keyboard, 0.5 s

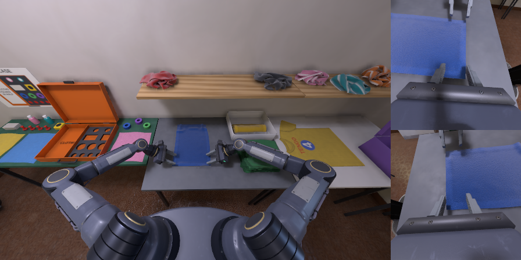R 84 730 413, -74 67 0, 0 0 100, 49. L -135 731 412, 75 67 1, 1 0 -100, 51. Base. Head 0 48. Camera 773, 0 74 67, 100 0 0

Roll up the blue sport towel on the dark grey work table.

R> d4 f18 q1 L> a2 f17 s2
